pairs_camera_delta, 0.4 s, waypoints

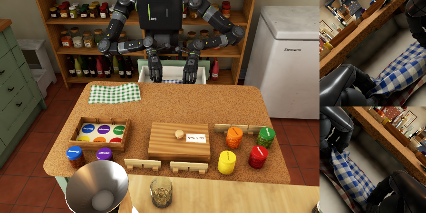R -3 -157 1433, 9 89 44, 21 42 -88, 0, tips 15 44 123, 19 57 126, 4 56 125, -13 50 122, -28 52 109. L 154 -136 1407, -5 91 42, 31 -39 87, 0, tips 16 -46 122, 22 -58 125, 4 -56 125, -13 -52 122, -28 -53 109. Base. Camera 1590, -3 -75 -66

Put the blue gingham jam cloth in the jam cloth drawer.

R: position x=+1 y=+1 z=+3 rotation rx=+0.2 ry=+0.1 rz=+0.0 thumb thumb_x=+4 thumb_y=+24 thumb_z=-13 index index_x=+1 index_y=-18 index_z=-7 middle middle_x=+1 middle_y=-8 middle_z=-4 ring ring_x=+0 ring_y=+0 ring_z=+0 little little_x=+0 little_y=+0 little_z=+0 | L: position x=+1 y=+0 z=+3 thumb thumb_x=+3 thumb_y=-23 thumb_z=-12 index index_x=-2 index_y=+17 index_z=-7 middle middle_x=+0 middle_y=+7 middle_z=-3 ring ring_x=+0 ring_y=+0 ring_z=+0 little little_x=+0 little_y=+0 little_z=+0 | base forward=+0 left=+0 turn_left=+0.0
